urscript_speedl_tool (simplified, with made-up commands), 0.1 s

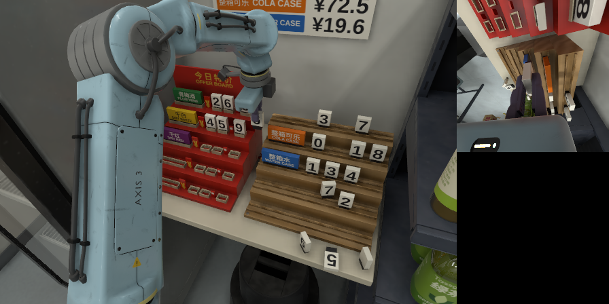R 24 446 604, 1 100 -1, 41 0 91, 11. Base. Camera 678, -7 69 72, 99 11 0

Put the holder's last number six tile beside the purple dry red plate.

speedl(in_tool([0.243, -0.022, 0.105, 0.00, 0.00, 0.00]), a=5)
rq_move(230)
set_base([0.000, 0.000, 0.00])
